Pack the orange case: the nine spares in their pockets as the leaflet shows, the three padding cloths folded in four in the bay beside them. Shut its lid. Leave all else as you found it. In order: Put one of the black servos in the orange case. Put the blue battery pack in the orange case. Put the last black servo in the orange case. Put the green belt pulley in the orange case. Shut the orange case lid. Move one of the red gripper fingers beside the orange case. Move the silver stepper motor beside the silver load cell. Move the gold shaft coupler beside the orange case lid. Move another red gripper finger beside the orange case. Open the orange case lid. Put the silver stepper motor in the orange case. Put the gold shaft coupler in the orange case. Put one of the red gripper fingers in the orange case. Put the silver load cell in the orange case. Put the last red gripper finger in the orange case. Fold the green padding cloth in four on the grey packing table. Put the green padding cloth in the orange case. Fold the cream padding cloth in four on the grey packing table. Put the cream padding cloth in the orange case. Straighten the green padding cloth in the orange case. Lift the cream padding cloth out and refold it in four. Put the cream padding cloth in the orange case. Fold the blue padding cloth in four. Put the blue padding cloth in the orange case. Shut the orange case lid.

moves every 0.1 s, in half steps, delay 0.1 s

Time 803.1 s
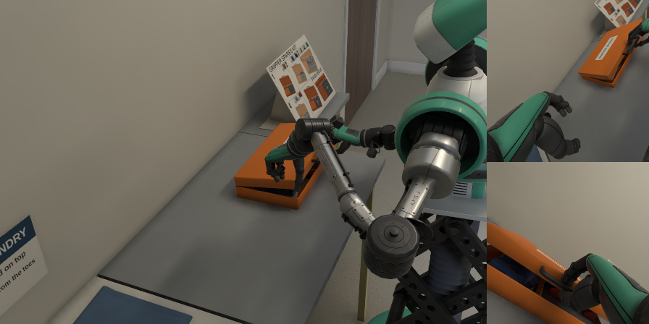C531 R553734650442577527430436532012t515533624i523560625m506560626r490540566l479539559e671684666 L514692546500600500563500423051t515486624i524420626m506420625r490459566l478461560e556669451

R502514499501500502500
R502512499t500501500
R502510499
R502510499
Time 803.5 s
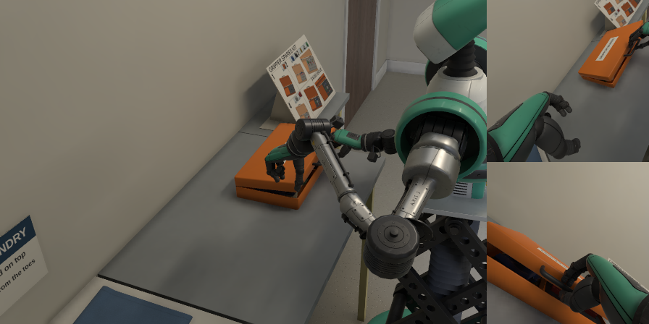C531 R554737650442577527430436532013t515533624i523560625m506560626r490540566l479539559e671686665 L514692546500600500563500423051t515486624i524420626m506420625r490459566l478461560e556669451

R502510499t500502500
R502508499503500501500
R502508499
R502508499t499503499
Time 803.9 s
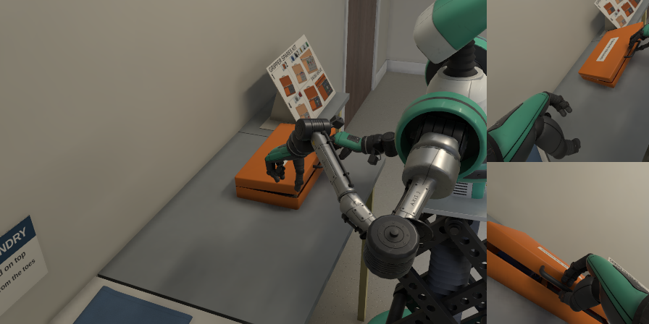C531 R554739650441576528431435531013t515532625i523560625m506560626r490540566l479539559e671687664 L514692546500600500563500423051t515486624i524420626m506420625r490459566l478461560e556669451

R500506500
R500506500
R500506500
R502506499
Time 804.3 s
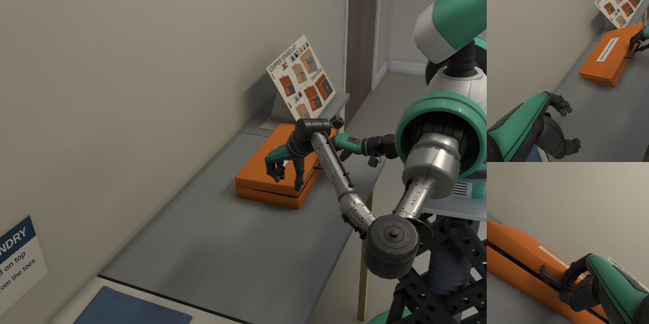C531 R554741650441576528431435531012t515533624i523560625m506560626r490540566l479539559e671688663 L514692546500600500563500423051t515486624i524420626m506420625r490459566l478461560e556669451

R500504500501500502500
R500504500
R500504500
R500504500t500503499
